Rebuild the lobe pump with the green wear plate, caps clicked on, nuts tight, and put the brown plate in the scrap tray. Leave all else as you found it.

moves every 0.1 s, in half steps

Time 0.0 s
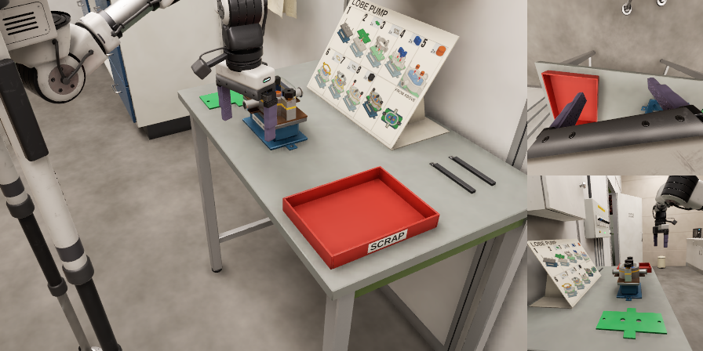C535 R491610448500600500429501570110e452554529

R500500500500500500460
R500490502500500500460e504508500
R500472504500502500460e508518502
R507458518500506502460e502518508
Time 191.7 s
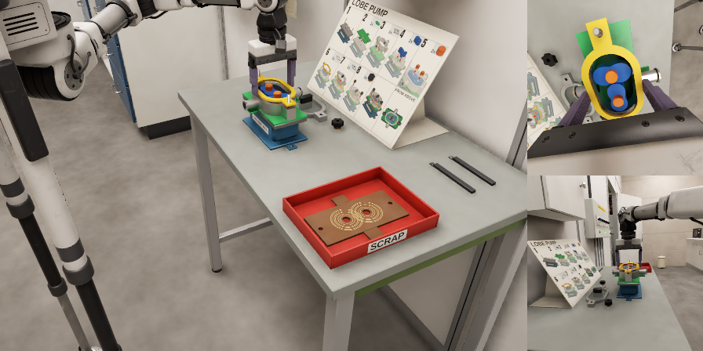C535 R504628526500600500410500457091e420575558

R500514500
hold
hold
R500504500500500500512
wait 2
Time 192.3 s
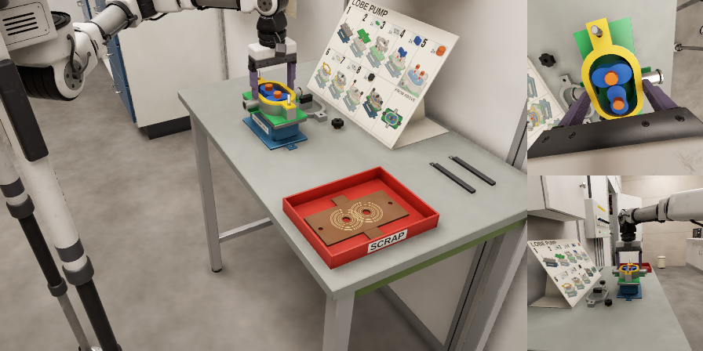C535 R504629526500600500410500457091e420576558

hold
hold
hold
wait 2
R500480500
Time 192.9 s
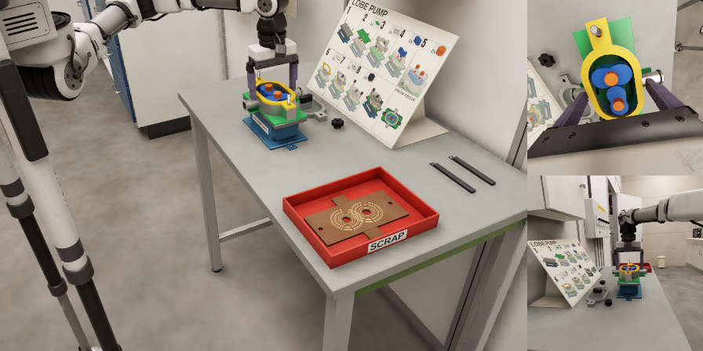C535 R504630526500600500410500457103e420576558

R502464502500496500460
R509458511500482500460
R519464523500466500460
R533482544500438500500
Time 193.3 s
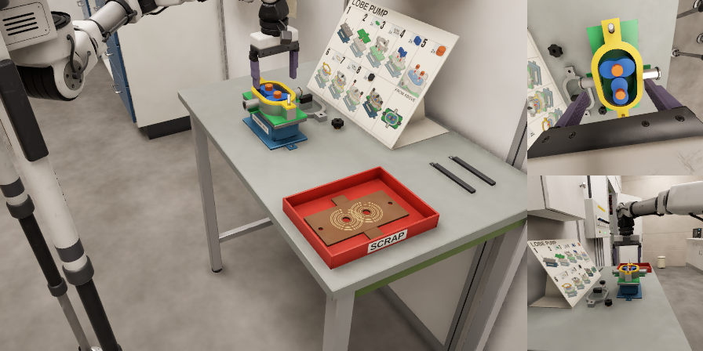C535 R506622529500600500416500446091e421572557

R546502561500414500460
R554512573500398500460e533506488
R557514578500390500473
R559516578500388498500
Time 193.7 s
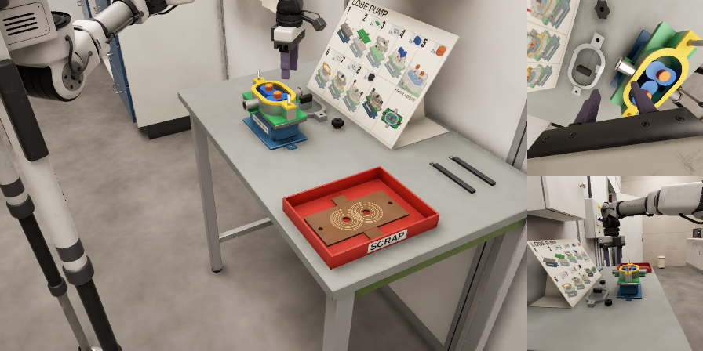C535 R516623543499600499473499404047e427572554

R558518576502394498500
R546532563502412500500
R535548546502436500500
R520552527502464498500
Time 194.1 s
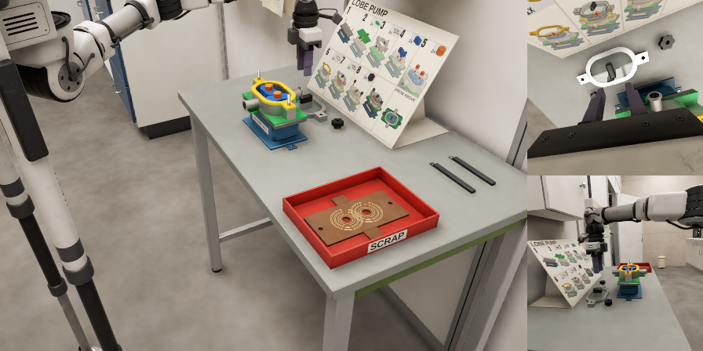C535 R526630557499600499537500407036e437575550

R509544511502486498500
R500526502
R500510500
R500500500500500500500
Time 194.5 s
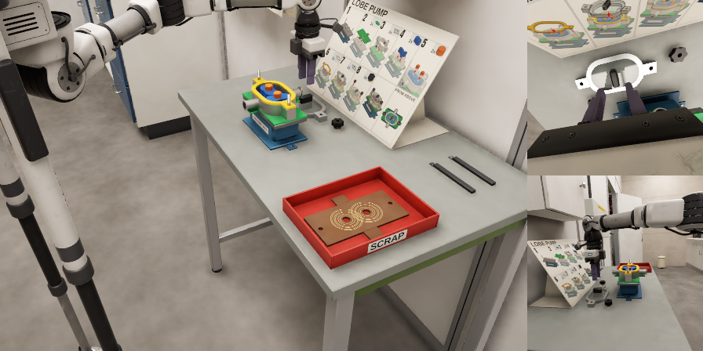C535 R527636558500600500543500410036e437578550

R500500500
hold
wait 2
R500518500
R500538502
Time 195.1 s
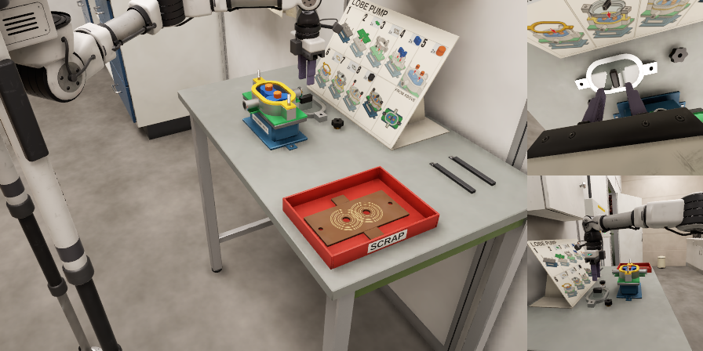C535 R527637558500600500543500410036e437578550

R500558502
R500566500
R500554500
R500536500
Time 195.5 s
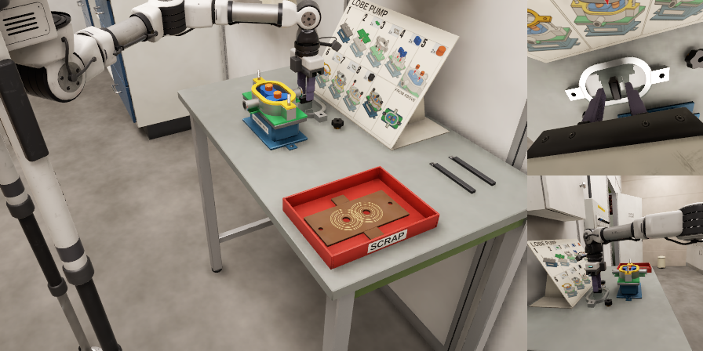C535 R527650558500600500543500410036e438584551

R500516500
hold
hold
R500500500500500500464
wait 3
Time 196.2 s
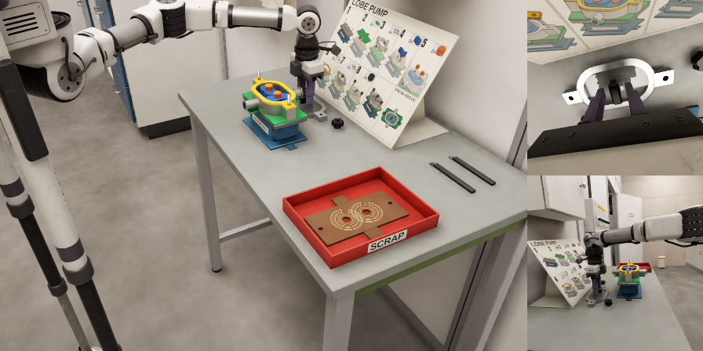C535 R527652558500600500543500410035e438586551

hold
hold
hold
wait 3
R500480500
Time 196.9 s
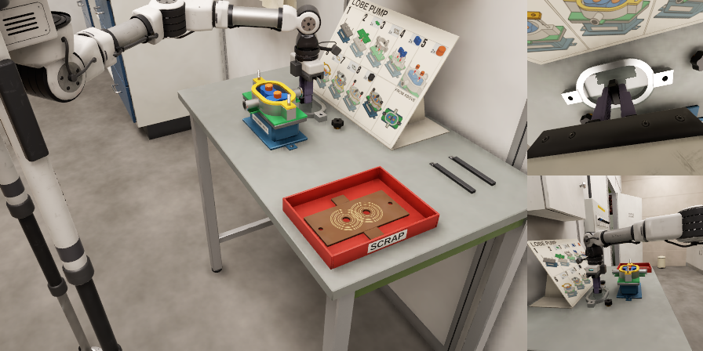C535 R527652558500600500543500410016e438586551

R500458500
R502424500
R498396498
R494382492
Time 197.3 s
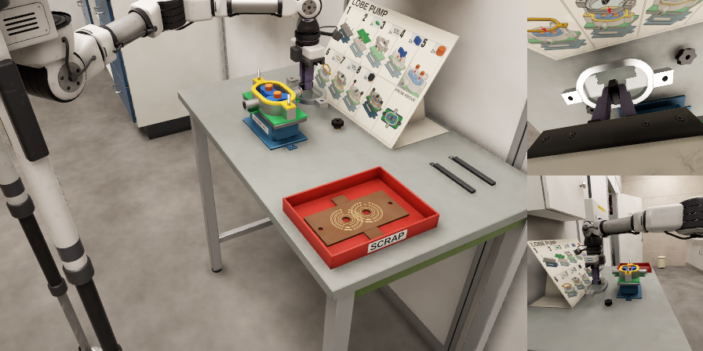C535 R527639558499600500543500410016e437579550

R487384483
R476396466
R463406450
R452424433
